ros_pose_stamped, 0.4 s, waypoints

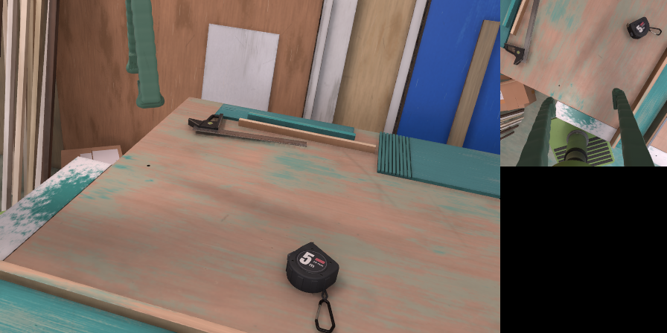R 530 -222 245, 3 0 -100, -18 -98 0, 140. Camera 320 -922 518, 46 73 -51, 87 -49 9
pose: {position: {x: 0.5303, y: -0.2220, z: 0.2446}, orientation: {x: -0.996, y: 0.090, z: -0.016, w: 0.001}}
gripper: {position: 0.1400}

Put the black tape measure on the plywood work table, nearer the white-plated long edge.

pose: {position: {x: 0.5957, y: -0.3424, z: 0.2178}, orientation: {x: -0.946, y: 0.318, z: -0.059, w: -0.021}}
gripper: {position: 0.1120}
